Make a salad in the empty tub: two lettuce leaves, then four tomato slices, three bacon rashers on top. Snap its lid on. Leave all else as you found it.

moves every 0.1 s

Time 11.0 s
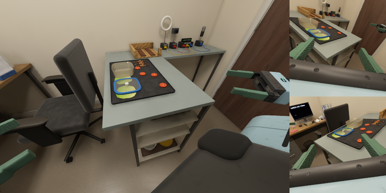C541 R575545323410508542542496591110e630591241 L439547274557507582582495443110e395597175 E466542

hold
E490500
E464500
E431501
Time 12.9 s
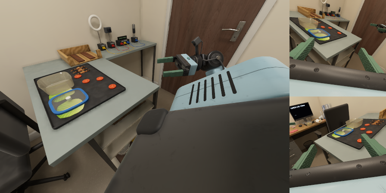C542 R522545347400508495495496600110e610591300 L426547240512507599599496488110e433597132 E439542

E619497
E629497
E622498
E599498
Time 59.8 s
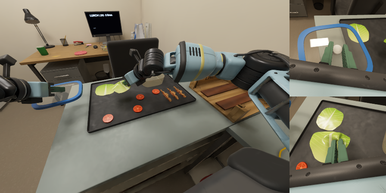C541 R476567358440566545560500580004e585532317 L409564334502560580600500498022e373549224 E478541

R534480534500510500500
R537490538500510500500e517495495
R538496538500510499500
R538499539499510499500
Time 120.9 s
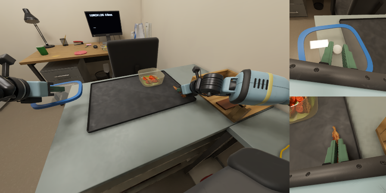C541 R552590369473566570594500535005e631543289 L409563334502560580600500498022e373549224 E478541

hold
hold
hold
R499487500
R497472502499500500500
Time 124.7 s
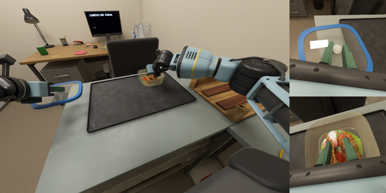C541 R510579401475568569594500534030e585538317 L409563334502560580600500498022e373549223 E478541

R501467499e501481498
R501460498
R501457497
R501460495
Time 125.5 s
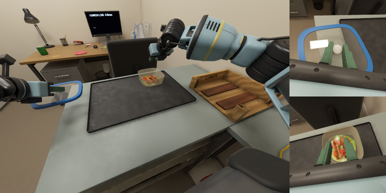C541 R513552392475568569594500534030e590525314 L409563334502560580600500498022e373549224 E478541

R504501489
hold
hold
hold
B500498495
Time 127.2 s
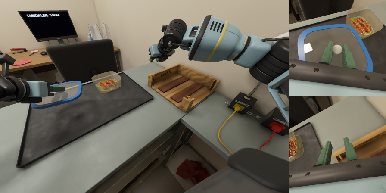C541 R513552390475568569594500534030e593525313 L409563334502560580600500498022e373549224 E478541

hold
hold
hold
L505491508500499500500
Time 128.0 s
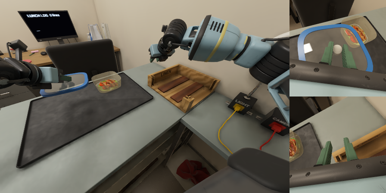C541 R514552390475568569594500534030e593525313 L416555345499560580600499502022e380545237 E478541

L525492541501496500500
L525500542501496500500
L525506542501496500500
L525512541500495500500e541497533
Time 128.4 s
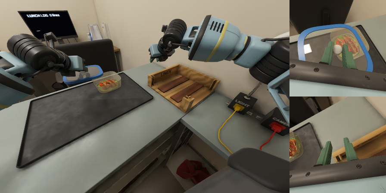C541 R514552390475568569594500534030e593525313 L427555364494560580600499508022e396543254 E478541

L524517540500496500500e542498529
L522520537501496500500
L519522533501496500500
L515521526500496501500
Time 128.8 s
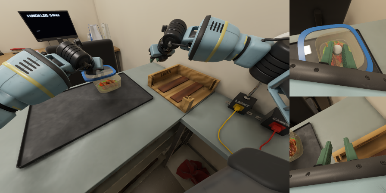C541 R513553390475568569594500534030e592525313 L436563380489560579599499514022e414543265 E478541

L511517519500497501500
L506509509
L501503502
hold
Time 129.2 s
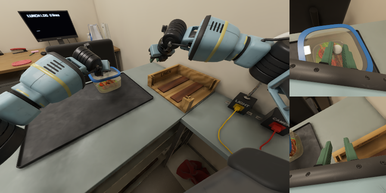C541 R513553390475568569594500534030e592525313 L440567385487560579599500517022e423544268 E478541

L499501500
L500501501
L500500503
L500500505501500500500
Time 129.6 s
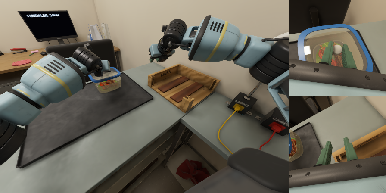C541 R513553390475568569594500534030e593525313 L439567385487560579599500517022e423544269 E478541

L500500505
L500501504
hold
hold
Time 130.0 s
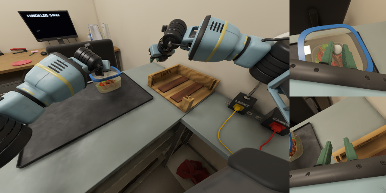C541 R514553390475568569594500534030e593525313 L439567387487559580599500517022e426544269 E478541

hold
hold
hold
L501507500501500500500
L502514499503500500500
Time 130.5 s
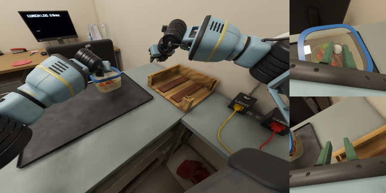C541 R513553390475568569594500534030e592525313 L440568387487559580599500517022e425544269 E478541

L501516499
L500512499
L501508500
L500504500
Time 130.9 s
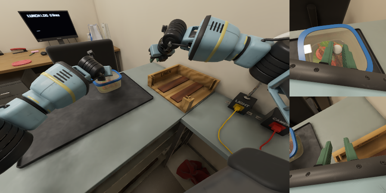C541 R514553390475568569594500534030e593525313 L440574387487557581599499517022e424548269 E478541

L500502500
hold
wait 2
L500502500
L500504500
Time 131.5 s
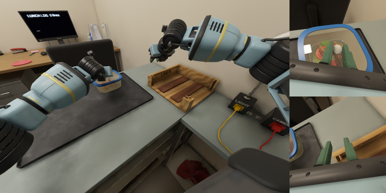C541 R514553390475568569594500534030e593525313 L440574387487557581599499517022e424548269 E478541

L500507500
L500507500
L500509500
L500512500
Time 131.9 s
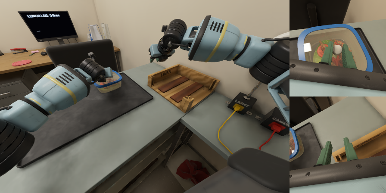C541 R513553390475568569594500534030e592525313 L440576387486556582599500517022e423549269 E478541

L500515500
L499517500
L499519500
L499521500
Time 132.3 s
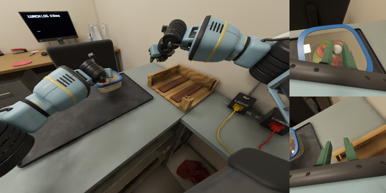C541 R513552391475568569594500534030e592525314 L440576387486554583599499517022e423550269 E478541

hold
hold
L499513500494500499500
L500506501492500499500
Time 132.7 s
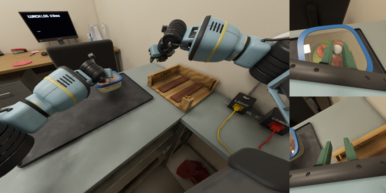C541 R513553391475568569594500534030e592525314 L440576387487555583599500516022e423550269 E478541

L500502501
L500498501497499500500
L500496501
L499495500
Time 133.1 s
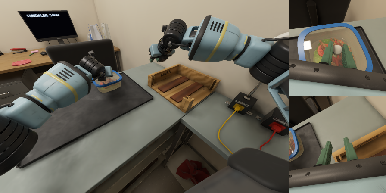C541 R514553390475568569594500534030e593525313 L440576387486560579599500517022e426548269 E478541

hold
L500498500
hold
hold
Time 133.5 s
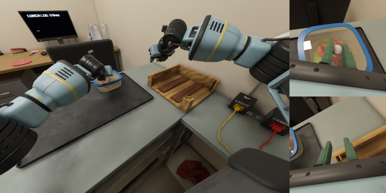C541 R514553390475568569594500534030e593525313 L440575387486560579598500517022e426547269 E478541

hold
L500501500
L500503500
L500504500
L500503500500500500528
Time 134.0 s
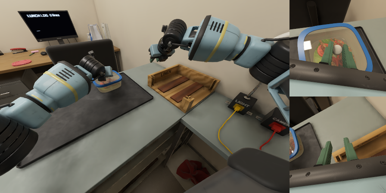C541 R513553390475568569594500534030e593525313 L440576387486560579599500517022e426548269 E478541

hold
hold
hold
hold
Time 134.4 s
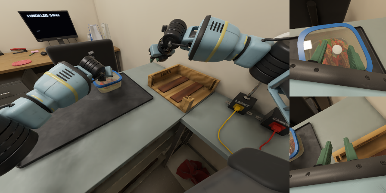C541 R513553390475568569594500534030e593525313 L440576387486560579599500517050e426548269 E478541

hold
L500499500500500500510
L500489499
L500476498
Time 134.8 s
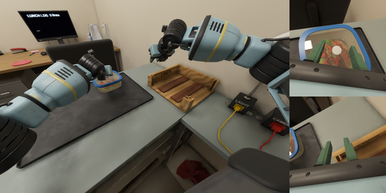C541 R514553390475568569594500534030e593525313 L440574387486560579598500517060e426547269 E478541

L501464495
L502460489
L503463479
L505470470
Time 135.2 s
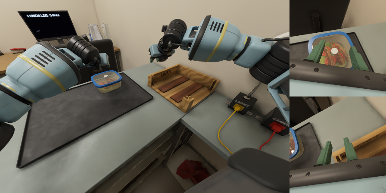C541 R513553390475568569594500534030e592525313 L441557380486559579598500517060e420540268 E478541

L506481464
L506489462
L505496467
L504499476
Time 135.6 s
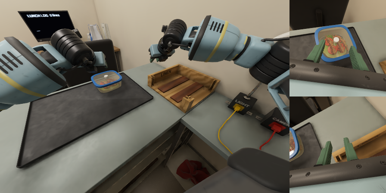C541 R514553390475568569594500534030e593525313 L443552365486559579598500517060e408539262 E478541

L503501487
hold
hold
hold
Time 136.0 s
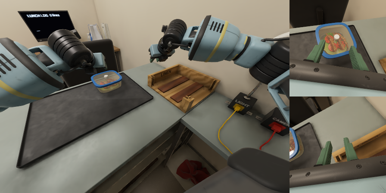C541 R514553390475568569594500534030e593525313 L444552363486560579598500517060e406540261 E478541

hold
hold
hold
hold
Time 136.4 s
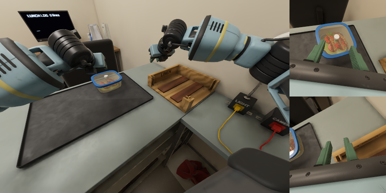C541 R514553390475568569594500534030e593525313 L444552363486560579598500517060e406540261 E478541

hold
hold
hold
hold
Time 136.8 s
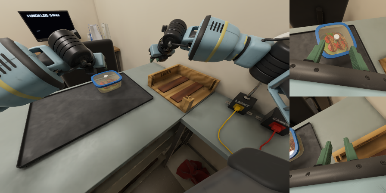C541 R514553390475568569594500534030e593525313 L444552363486560579598500517060e406540261 E478541

done
